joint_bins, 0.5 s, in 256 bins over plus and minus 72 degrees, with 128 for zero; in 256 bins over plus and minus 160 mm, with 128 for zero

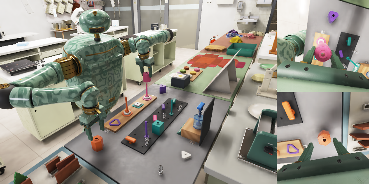R joints 107 79 -101 132 118 -102 -99, 375 -330 90, 0 1 -100, 7 -100 -1, 66. L joints 117 41 -88 138 149 -121 48, 331 167 193, 2 16 -99, 100 -3 1, 49. Torso joints 248. Base. Camera 917 -719 616, -53 71 -46, 82 58 -5

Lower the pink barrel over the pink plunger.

127 130 128 128 126 129 126 153 128 128 128 130 127 129 130 96 128 128 128 128
